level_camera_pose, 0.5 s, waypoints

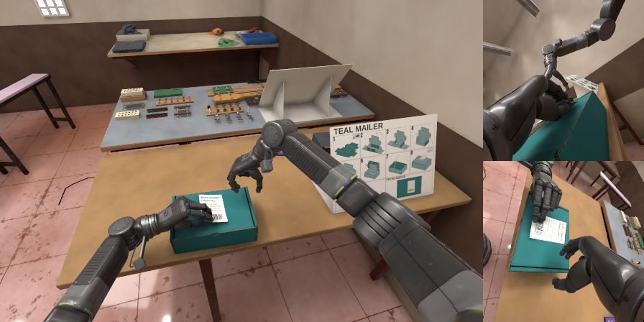R 19 536 497, 13 99 -3, -96 14 24, 52, tips 15 13 124, 24 80 125, 6 80 125, -10 40 66, -21 39 59. L -98 572 410, 80 53 29, -50 85 -18, 0, tips 15 -42 123, 23 -53 125, 6 -52 125, -10 -43 56, -22 -42 50. Base. Head -10 40. Camera 1453, 0 65 76, 100 0 0
R505634374513599497404514524052t500500500i500500500m500500500r500500500l500500500 L476643353580553529450585482000t500500500i500500500m500500500r500500500l500500500 B500500500 E500500

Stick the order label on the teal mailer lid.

R485640371513599497404514524052t500499500l501500500 L475643353580553529450585482001t500483493i498510496m499509495
